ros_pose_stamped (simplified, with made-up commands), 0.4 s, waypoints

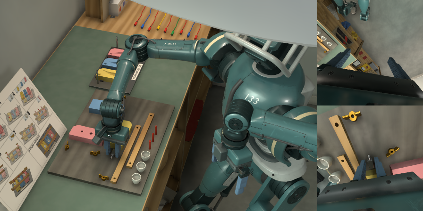R 477 -199 34, 0 1 -100, 73 -68 0, 26. L 323 263 345, 0 0 -100, 0 100 0, 110. Base. Camera 879 947 1336, -34 -67 -66, -91 42 4
right_pose: {position: {x: 0.4774, y: -0.1988, z: 0.0343}, orientation: {x: -0.917, y: -0.398, z: -0.002, w: 0.002}}
right_gripper: {position: 0.0258}
left_pose: {position: {x: 0.3232, y: 0.2627, z: 0.3450}, orientation: {x: 0.000, y: 1.000, z: 0.000, w: 0.000}}
left_gripper: {position: 0.1100}
base: {forward: 0.0000, left: 0.0000, turn_left: 0.000}

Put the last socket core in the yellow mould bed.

right_pose: {position: {x: 0.4775, y: -0.1989, z: 0.0346}, orientation: {x: -0.919, y: -0.394, z: 0.000, w: -0.001}}
right_gripper: {position: 0.0000}
left_pose: {position: {x: 0.3233, y: 0.2628, z: 0.3450}, orientation: {x: 0.000, y: 1.000, z: 0.000, w: 0.000}}
base: {forward: -0.0003, left: -0.0004, turn_left: 0.000}
